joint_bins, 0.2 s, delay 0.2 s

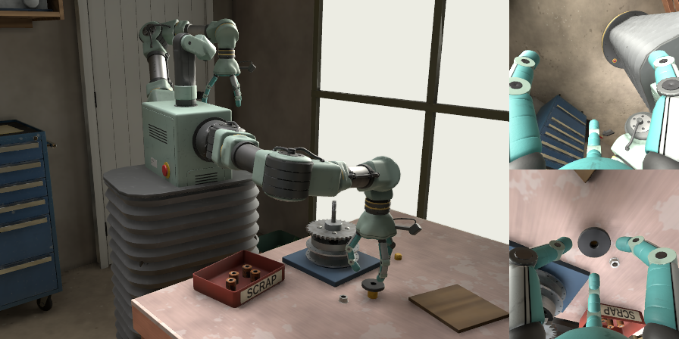R joints 80 103 -89 114 -121 97 -27, 263 -559 76, 0 0 -100, -99 -15 0, 65, tips 0 -41 147, 35 20 147, -35 20 146. L joints -8 136 44 120 -71 107 -73, 291 248 398, 0 0 -100, 0 -100 0, 142, tips 0 82 147, 71 -41 147, -71 -41 147. Torso joints 314. Base. Camera -576 -1396 636, 50 83 -26, 86 -51 0

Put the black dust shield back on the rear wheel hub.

126 126 117 123 133 111 133 117 128 128 128 128 128 128 128 128 128 128 128 128 128 128 128 128 255 128 128 128 128 128 128 128 128 128 128 128 128 128
